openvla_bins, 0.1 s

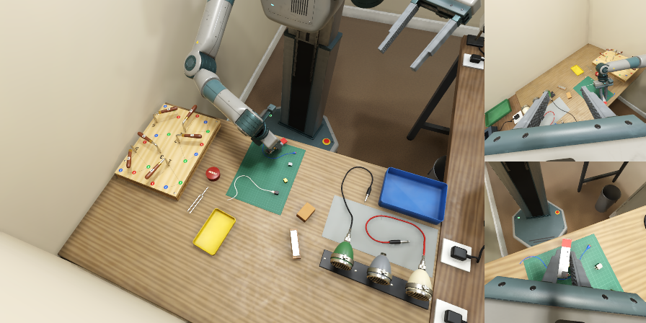R 137 -71 1232, 44 21 87, 60 66 -46, 23. L 374 -251 736, -55 76 34, -55 -64 54, 82. Camera 1056, -8 -52 -85

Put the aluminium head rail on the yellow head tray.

137 128 123 128 134 139 0 127 137 143 129 133 135 92
